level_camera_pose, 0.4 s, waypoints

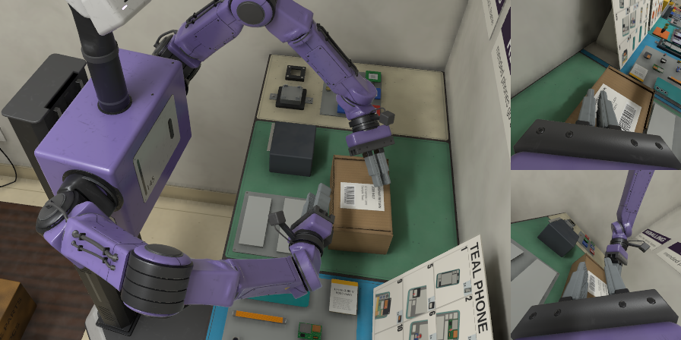R 134 946 704, 25 9 96, 49 -87 -5, 32. L 288 986 776, 27 58 -77, -94 0 -33, 10. Base. Camera 1107, 0 77 63, 100 0 0
R533737426525509596549413495032 L572747444527558423406500467010 B500500500

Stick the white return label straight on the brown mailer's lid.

R517729429525509597549413495050 L565734463527558423406500467032
